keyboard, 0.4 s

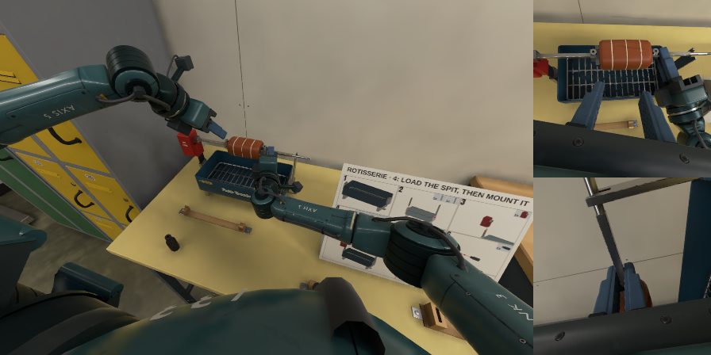R 14 372 503, 8 0 100, 1 100 0, 8. L -134 255 435, 34 78 53, 84 0 -54, 44. Base. Head 18 44. Camera 593, 0 69 72, 100 0 0

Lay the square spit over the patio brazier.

R> a11 f7 w4 j1 x8
